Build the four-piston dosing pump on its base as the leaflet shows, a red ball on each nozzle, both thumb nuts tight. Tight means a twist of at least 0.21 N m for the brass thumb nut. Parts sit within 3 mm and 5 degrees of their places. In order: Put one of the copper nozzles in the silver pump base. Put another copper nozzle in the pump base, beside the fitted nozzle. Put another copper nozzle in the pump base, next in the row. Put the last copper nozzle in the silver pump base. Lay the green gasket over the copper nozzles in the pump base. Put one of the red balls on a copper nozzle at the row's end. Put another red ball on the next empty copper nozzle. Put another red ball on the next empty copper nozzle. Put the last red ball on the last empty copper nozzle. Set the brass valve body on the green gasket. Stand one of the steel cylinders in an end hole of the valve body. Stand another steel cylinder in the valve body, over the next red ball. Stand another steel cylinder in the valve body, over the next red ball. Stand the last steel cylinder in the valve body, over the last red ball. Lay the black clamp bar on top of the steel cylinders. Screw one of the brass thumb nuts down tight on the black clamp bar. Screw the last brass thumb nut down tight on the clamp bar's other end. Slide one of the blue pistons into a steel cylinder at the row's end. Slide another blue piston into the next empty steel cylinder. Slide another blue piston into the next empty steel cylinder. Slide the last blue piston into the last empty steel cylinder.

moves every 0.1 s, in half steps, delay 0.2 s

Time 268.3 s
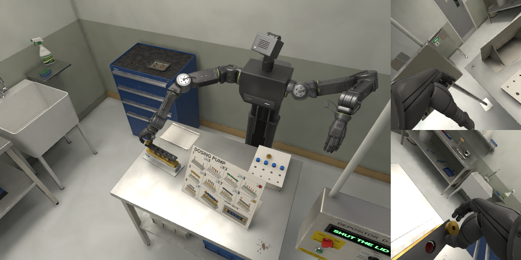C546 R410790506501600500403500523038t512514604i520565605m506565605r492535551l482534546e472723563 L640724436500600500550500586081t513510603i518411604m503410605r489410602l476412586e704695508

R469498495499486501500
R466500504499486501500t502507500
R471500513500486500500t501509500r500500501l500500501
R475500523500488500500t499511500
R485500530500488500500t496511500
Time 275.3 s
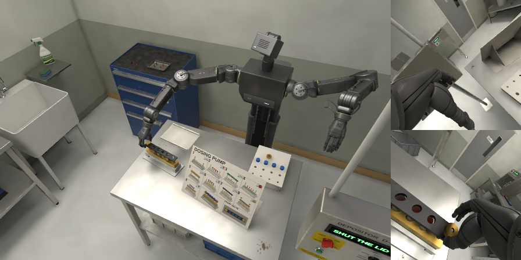C546 R411791504500600500439500421042t513510605i520565605m506565605r492534556l482533550e469728580 L640724436500600500550500586081t513510603i518411604m503410605r489410602l476412586e704695508

Rt500506500
Rt499507499
hold
R500498500t499508499
hold
Rt498509499
hold
Rt498510499
hold
Rt498511499
hold
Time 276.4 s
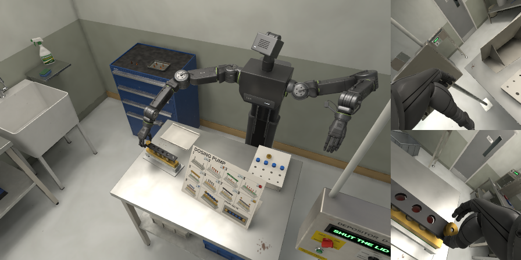C546 R411791504500600500439500421040t513512605i520565605m506565605r492534556l482533550e469728579 L640724436500600500550500586081t513510603i518411604m503410605r489410602l476412586e704695508

hold
R503498491t498511498
R508498483t498512498
R504498473
R498496468t500513498
R487496468t502515498
R478496471t503519498
R471498481t501523498
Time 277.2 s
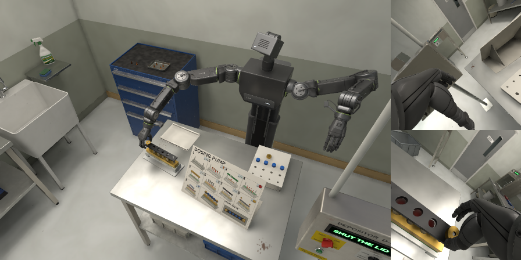C546 R411791502501600500439500421045t509507604i520565605m506565605r492534556l482533550e469729577 L640723437500600500550500586081t513510603i518411604m503410605r489410602l476412586e704695508

R466500495t496523497
R471502513t494512498
R481500526t498495501
R494496533t500487502e496492518
R505496532t500487502
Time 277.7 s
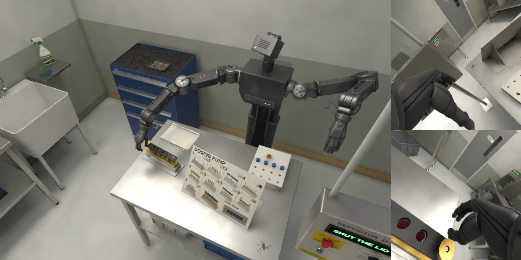C546 R406791498501600500439501421024t513528602i520565605m506565605r492534556l482533550e470731569 L640724435500600500550500586081t513510603i518411604m503410605r489410602l476412586e704695508

R516498529t500488502
R526500525t501486502
R533500518t503483502
R538500506t506483501
R534498491t508487501
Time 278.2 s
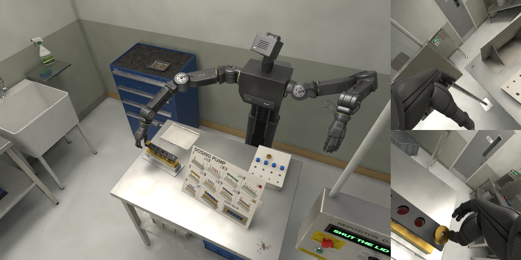C546 R405791503500600500439500421027t509525603i520565605m506565605r492534556l482533550e469729576 L639724436500600500550500586081t513510603i518411604m503410605r489410602l476412586e704695508

R528496480t507494500
R529500484t501503500
R530500495t498507500
R513498518t498507500
R494496533t498505500
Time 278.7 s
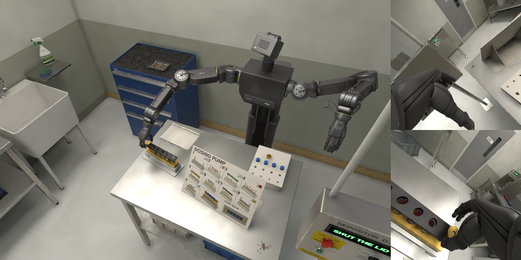C546 R412791502500600500439500421046t515506605i520565605m506565605r492534556l482533550e469727579 L640724436500600500550500586081t513510603i518411604m503410605r489410602l476412586e704695508

R487498531
hold
hold
Rt500502500i500497500m500497500
Rt500508500i500492500m500491500
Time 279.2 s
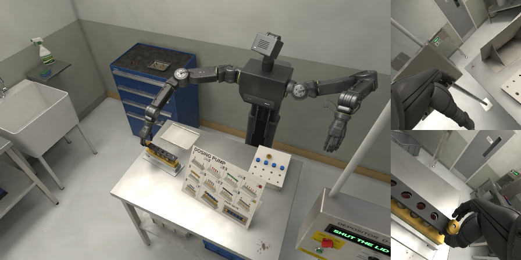C546 R412791506500600500439500421039t512514605i520565605m506565605r492534556l482533550e469727583 L640724436500600500550500586081t513510603i518411604m503410605r489410602l476412586e704695508

Rt500512500i500488500m500488500
Rt500512500i500488500m500488500
Rt500502499i499500500m500499499
R501498501t501512496i498496498m499495497r500500498l500500498
Rt503524491i498491496m499490494
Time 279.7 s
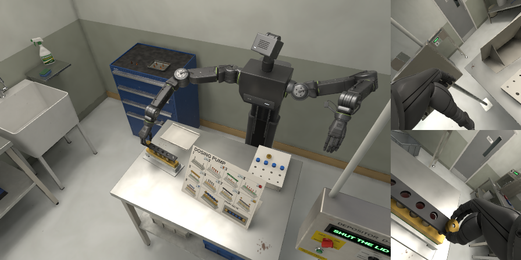C546 R412791506500600500439500421023t512520605i521556606m506557606r492534556l482533550e469727583 L640724436500600500550500586081t513510603i518411604m503410605r489410602l476412586e704695508

Rt503528489i498487495m499487494r500500497l501500498
Rl501500498
Rt504528489i498485495m499486494r500500498
Rr500500498l500500498
Rm500486495r500500498l500500498
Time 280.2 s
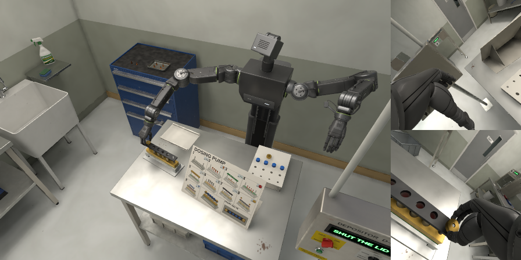C546 R412791506500600500439500421021t512523604i520556605m505556605r492534553l483533548e469727583 L640724436500600500550500586081t513510603i518411604m503410605r489410602l476412586e704695508

hold
Ri498486496m500487495r500500498l500500498
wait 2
R501496501500506500500r500501498l500501499
R501498501500530500500
R501498501503558500500
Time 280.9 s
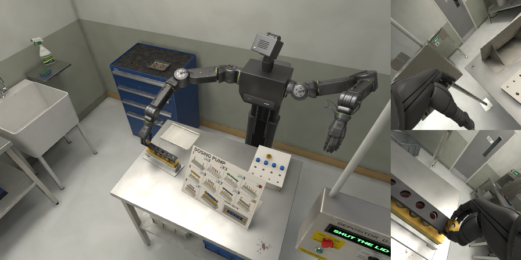C546 R412791506500600500439500421021t512522604i520556605m505555605r492533549l482533544e469727583 L640724436500600500550500586081t513510603i518411604m503410605r489410602l476412586e704695508

R501498501501578501500e502476477
R501496501500582503500
R501496501500562503500r499501499l500501499
hold
hold
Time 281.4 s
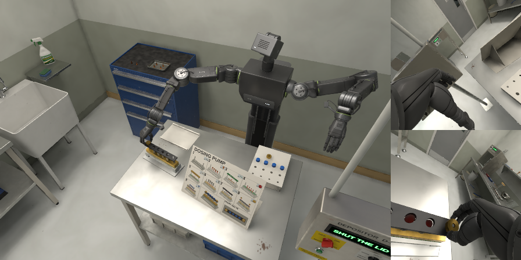C546 R412791506501600500412501453020t512522604i520556605m505555605r492534548l482534544e469724580 L640724436500600500550500586081t513510603i518411604m503410605r489410602l476412586e704695508

hold
hold
hold
R501498501500544500500
R501496501500582500500
R501496501500580500500
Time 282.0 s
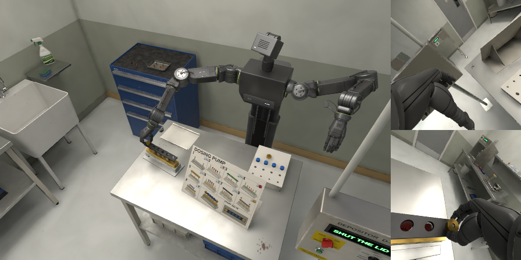C546 R412791506500600500408500462020t512522604i520556605m505555605r491535547l482535543e469724578 L640724436500600500550500586081t513510603i518411604m503410605r489410602l476412586e704695508

hold
hold
hold
hold
hold
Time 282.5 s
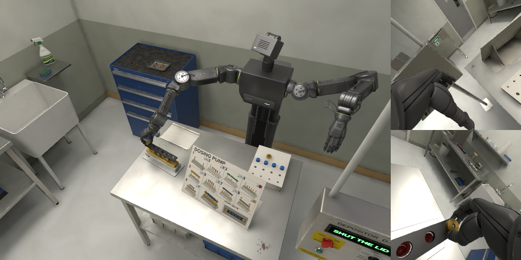C546 R412791506501600500400501500020t511522604i520556605m505555605r491535547l482535543e470724571 L640724436500600500550500586081t513510603i518411604m503410605r489410602l476412586e704695508

R501496501500546500500e510500452
R501496501501582501500
R503496500501578501500
R503496500501548501500
hold
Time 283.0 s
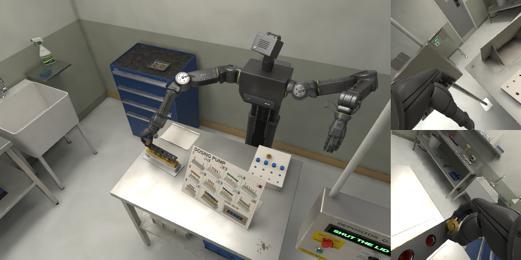C546 R412791506501600500401501513020t512522604i520556605m505555605r491535547l482535543e471724565 L640724436500600500550500586081t513510603i518411604m503410605r489410602l476412586e704695508

hold
hold
hold
hold
hold
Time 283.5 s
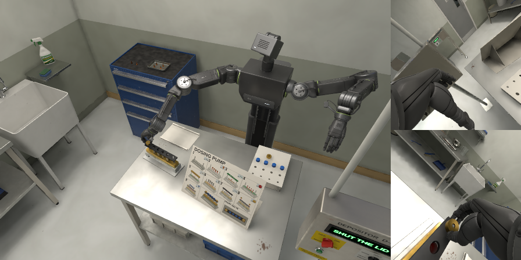C546 R412791506500600500408500540020t511522604i520555605m505555605r491535547l482535543e473725559 L640724436500600500550500586081t513510603i518411604m503410605r489410602l476412586e704695508

R501494501t506528489i497485495r500501500
hold
hold
R501494501500528500500
R501496501500554500500
R503498503500574500500e555534384
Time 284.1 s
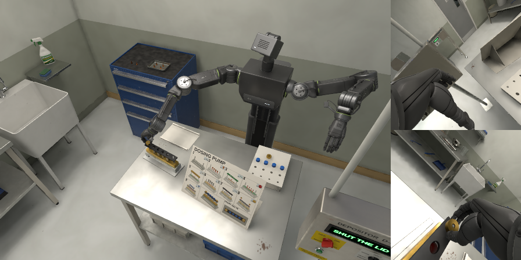C546 R412791506500600500408500540021t512522604i519556605m505555605r491536547l482535543e473725559 L640724436500600500550500586081t513510603i518411604m503410605r489410602l476412586e704695508

R503494500499564501500 Le499498499
hold
hold
hold
hold
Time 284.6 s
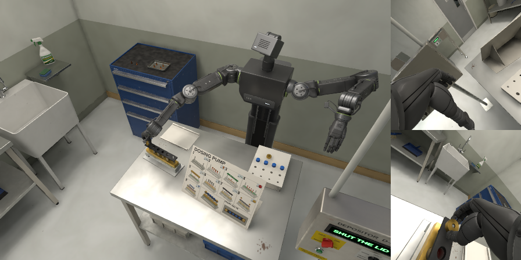C546 R412791506501600500430501571021t512522604i519556605m504555605r491536547l482535543e481731543 L640724436500600500550500586081t513510603i518411604m503410605r489410602l476412586e704694508

hold
Rt503519494i499490497m500492497
Rt501505499i500498499m500498499
Rt500499500i500501500m500501500
Rt500498500i500501500m500501500
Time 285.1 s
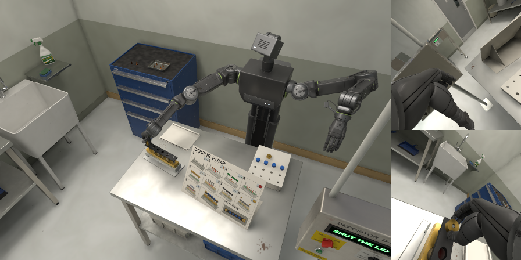C546 R412791506500600500431501573021t511522604i519556605m504555605r491536547l482535543e481731542 L640724436500600500550500586081t513510603i518411604m503410605r489410602l476412586e704695509

Rt500498500i500501500m500501500
Rt501498500i500502500m500502500
Rt501494500i500507500m500506499r500500501l500500501
R503498503t501493500i500509500m501509499r500499504l501498503
Rt501495500i501506500m501507499r500499503l500499503
Ri501502500m501503500r500498505l501498505
